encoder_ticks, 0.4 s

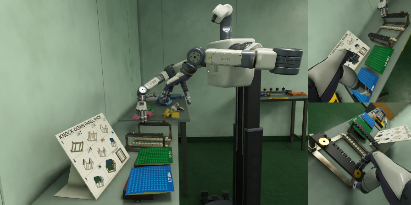R joints 62 61 -89 83 119 -47 -74, 514 -306 952, 0 0 -100, 26 97 0, 44, tips 15 17 124, 24 76 125, 7 76 125, -10 42 59, -22 40 54. L joints 55 77 -51 116 96 -61 -17, 476 294 1174, 0 -1 -100, -64 77 0, 96, tips 15 12 123, 21 -106 124, 4 -106 125, -13 -107 122, -28 -104 102. Torso joints 873. Base. Camera 816 1234 1336, -24 -96 -16, -97 25 -5
2751,2740,1033,2989,3397,1515,1204,44,15,17,124,24,76,125,7,76,125,-10,42,59,-22,40,54,2672,2929,1465,3364,3135,1354,1858,96,15,12,123,21,-106,124,4,-106,125,-13,-107,122,-28,-104,102,873,0,0,2048

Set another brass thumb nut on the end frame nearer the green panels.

2751,2740,1033,2989,3397,1515,1204,42,15,18,125,24,75,125,7,76,126,-10,41,64,-22,40,58,2672,2928,1465,3364,3135,1354,1858,96,15,12,123,21,-106,124,4,-106,125,-13,-107,122,-28,-104,102,873,0,0,2048
